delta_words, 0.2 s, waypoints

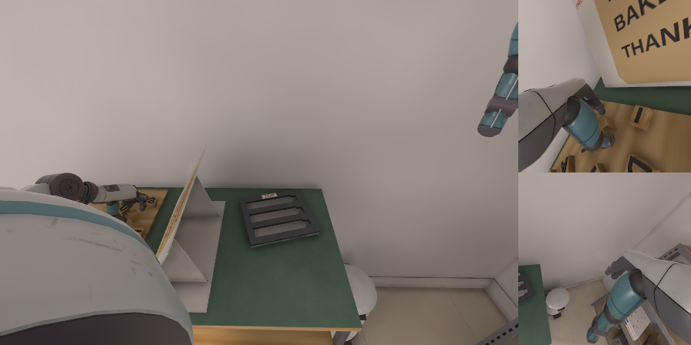R 325 120 303, 0 100 0, 75 0 66, 119, tips 21 -14 152, 30 130 154, 6 130 155. L -453 629 592, -6 98 17, -68 9 -73, 29, tips 21 -24 153, 22 -92 155, 9 -55 92. Base. Camera 1495, 0 60 80, 100 0 0

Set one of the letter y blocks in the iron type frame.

R down 1 tipaway 0 L left 2 down 3 away 2 tipnear 13 cw 1 tipright 13 open 1t500500500i500500500m500500500 B500500500
